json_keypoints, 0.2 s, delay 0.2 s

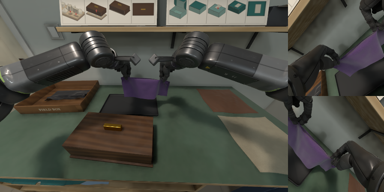R 620 -99 202, 32 0 -95, 93 19 31, 0, tips 17 33 125, 26 47 125, 6 46 125, -10 43 56, -22 42 51. L 620 90 206, 33 0 -95, -92 21 -32, 0, tips 17 -46 125, 24 -61 125, 9 -59 126, -10 -43 56, -22 -41 51. Base. Head 0 26. Camera 176 -1 411, 81 0 -59, 0 -100 0
{"right": {"points": [582.2, -98.2, 316.2, 610.7, -100.7, 199.2, 629.3, -96.8, 205.4], "thumb": [16.7, 33.3, 124.6], "index": [26.2, 47.3, 124.8], "middle": [5.8, 46.4, 125.4], "ring": [-10.2, 43.2, 56.1], "little": [-21.7, 41.6, 50.7]}, "left": {"points": [580.8, 90.3, 319.3, 610.7, 92.4, 202.6, 629.2, 88.2, 209.0], "thumb": [17.3, -46.3, 124.8], "index": [24.2, -61.4, 125.4], "middle": [9.3, -59.0, 126.5], "ring": [-10.1, -42.6, 56.1], "little": [-21.8, -41.4, 51.2]}, "base": [0.0, 0.0, 0.000], "head": [0.001, 0.449]}

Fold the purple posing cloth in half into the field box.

{"right": {"points": [582.9, -97.4, 315.8, 611.3, -100.0, 198.8, 630.0, -96.1, 205.0], "thumb": [18.7, 65.3, 110.3], "index": [18.9, 34.9, 119.0], "middle": [4.3, 31.8, 116.2], "ring": [-10.3, 43.4, 55.9], "little": [-21.2, 41.7, 50.5]}, "left": {"points": [581.5, 91.3, 318.8, 611.3, 93.2, 202.2, 629.8, 89.1, 208.5], "thumb": [18.8, -78.5, 108.6], "index": [21.4, -46.0, 119.5], "middle": [5.3, -40.4, 116.8], "ring": [-10.4, -42.1, 56.3], "little": [-21.0, -40.7, 51.4]}, "base": [4.6, 119.8, 0.015]}
